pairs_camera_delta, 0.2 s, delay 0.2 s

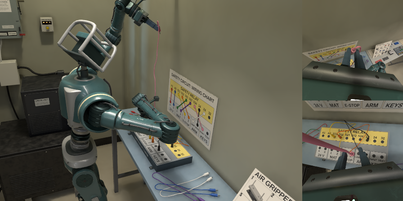R 19 121 1427, 39 59 71, 68 33 -65, 36. L 30 -369 1236, 82 55 16, -11 42 -90, 13. Base. Camera 1774, 3 -91 -42

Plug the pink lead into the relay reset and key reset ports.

R: position x=+0 y=+0 z=+1 grip=-34 | L: position x=+0 y=+0 z=+0 grip=-13 | base forward=+0 left=+0 turn_left=+0.0
